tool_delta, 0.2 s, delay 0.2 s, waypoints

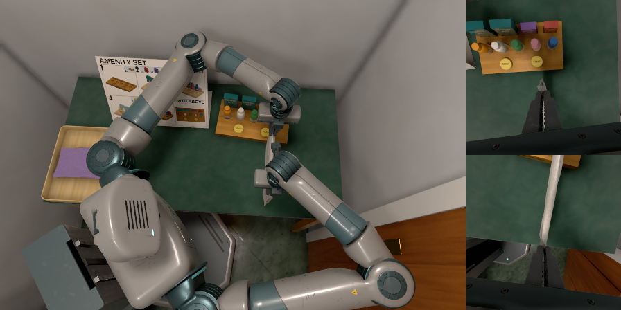R 129 961 217, 0 100 0, 100 0 -8, 5. L 147 961 436, 0 100 1, 100 0 -8, 5. Base. Camera 1161, 0 94 34, 100 0 0

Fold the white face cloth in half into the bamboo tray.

R498423500500500498499 L500424500501500498499 B500500499
